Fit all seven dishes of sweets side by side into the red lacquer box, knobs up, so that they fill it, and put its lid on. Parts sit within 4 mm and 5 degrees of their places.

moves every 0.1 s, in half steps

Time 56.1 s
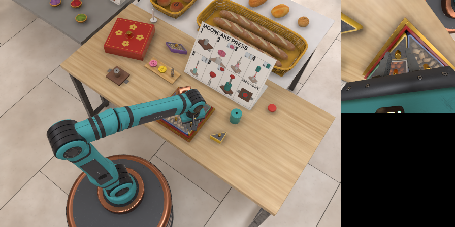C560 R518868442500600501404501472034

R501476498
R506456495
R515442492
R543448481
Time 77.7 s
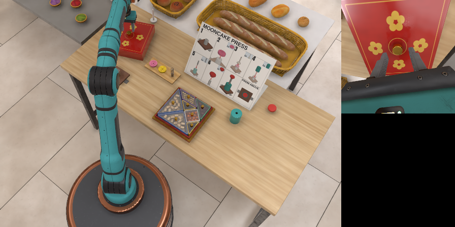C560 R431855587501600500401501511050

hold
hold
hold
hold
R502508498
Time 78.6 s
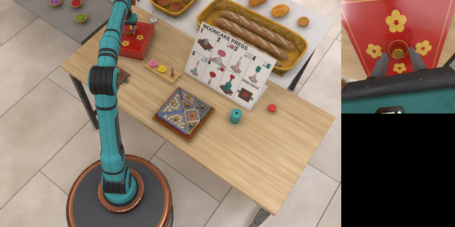C560 R431860587501600500401501511050

R502524498
hold
R500504498
hold
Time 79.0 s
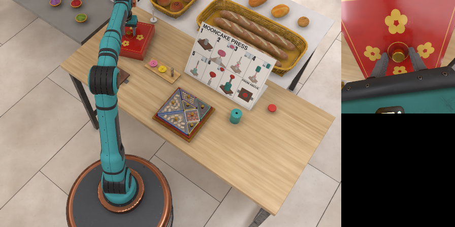C560 R432863587501600500401501511050

R500498498500500502460
R502498498500500502460
R502496498500500500463
R502496498500500500500
hold
R502486498
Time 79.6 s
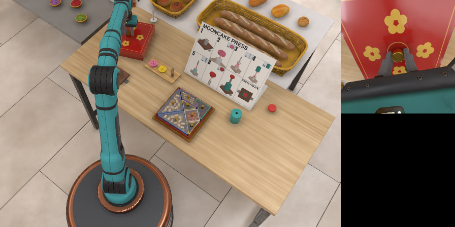C560 R432864587500600500401500511027

R500472498
R500444498
R501420494
R510408485
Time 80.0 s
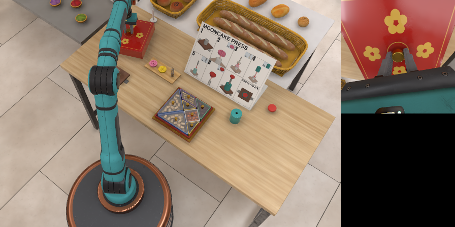C560 R432857587500600500401500511027

R521410468500502500500
R539428437500506500500
R556446409500508500500
R569462389500510500500
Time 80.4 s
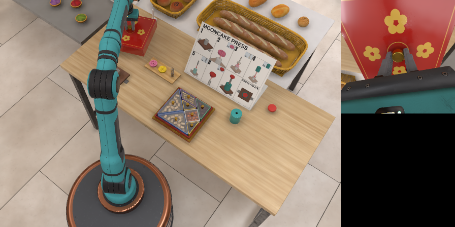C560 R436846580500600500401500513027

R576468379500510500500
R579472375500510500500
R579474374500510500500
R577474373500510500500
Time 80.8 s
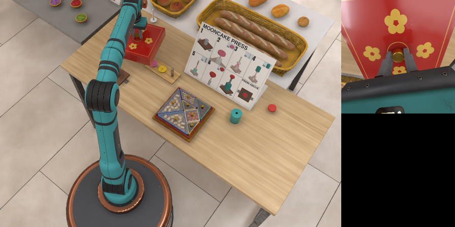C560 R448842561500600500402500519027

R577476373500510500500
R578478374500510498500
R578482372500510498500
R579486372500510498500
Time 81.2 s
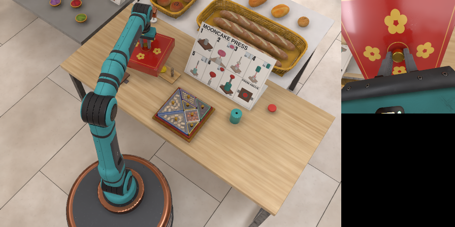C560 R461839541500600500403500524027

R580490373500510500500
R580492373500510500500
R580494372499510498500
R579494372499510498500
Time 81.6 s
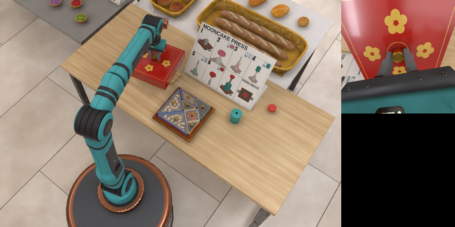C560 R473838521499600501405499530027

R579494371499510498500
R578494371499510498500
R579494372499510498500
R578494372497510499500
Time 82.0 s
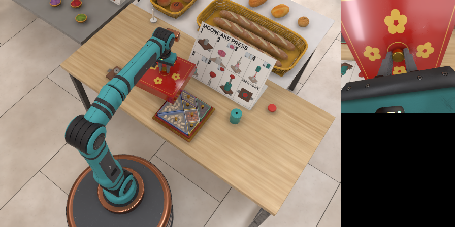C560 R484838503500600501406500534027

R578494373497510499500
R579496373500510500500
R578500373500510500500
R574512378499510498500
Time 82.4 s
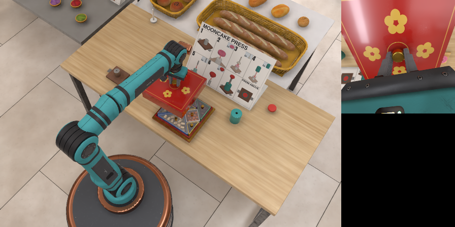C560 R498838481499600501408499540027

R569526389499510498500
R553546414
R535562444
R518562469497502499500
